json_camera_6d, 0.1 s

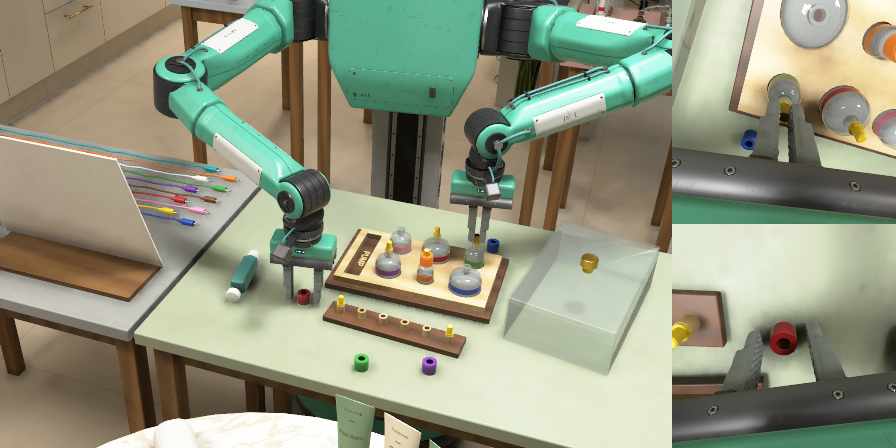R -59 126 1563, -2 85 53, -98 -11 15, 40. L 263 19 1600, -1 85 53, -98 -11 16, 9. Base. Camera 959, 1 -85 -53
{"right": {"position": [-0.059, 0.126, 1.563], "rotation": [-0.184, 0.514, -0.838, -0.983, -0.113, 0.147], "gripper": 0.040}, "left": {"position": [0.263, 0.019, 1.600], "rotation": [-0.188, 0.519, -0.834, -0.982, -0.107, 0.155], "gripper": 0.009}, "base": [0.000, 0.000, 0.000]}

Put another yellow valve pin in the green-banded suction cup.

{"right": {"position": [-0.059, 0.126, 1.563], "rotation": [-0.184, 0.514, -0.837, -0.983, -0.113, 0.147], "gripper": 0.010}, "left": {"position": [0.262, 0.019, 1.600], "rotation": [-0.188, 0.519, -0.834, -0.982, -0.106, 0.155], "gripper": 0.022}, "base": [0.000, 0.000, 0.000]}
